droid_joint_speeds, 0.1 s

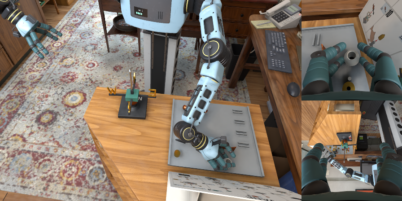R joints 117 77 -114 89 -44 94 1, 429 -333 1068, -14 63 -76, -98 -21 0, 112, tips 19 -66 131, 19 66 131, -19 66 131, -19 -66 131. L joints 77 25 -125 42 60 -83 -142, 564 483 827, -5 84 -55, 100 6 0, 22, tips 19 19 131, 19 -19 131, -19 -23 132, -19 24 132. Torso joints 694. Base. Camera 1004 319 1584, -62 -22 -75, -34 94 1

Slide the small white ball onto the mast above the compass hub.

[0.00, 0.00, 0.00, 0.00, 0.00, 0.00, 0.00, 0.00, 0.000, 0.000, 0.000, 0.000, 0.000, 0.000, 0.000, 0.000, 0.000, 0.000, 0.000, 0.000, 0.38, 0.29, 0.03, 0.58, -0.05, -0.28, 0.01, 0.81, 0.000, 0.000, 0.000, 0.000, 0.000, 0.000, 0.000, 0.000, 0.000, 0.000, -0.011, 0.000, 0.000, 0.000, 0.000, 0.00]
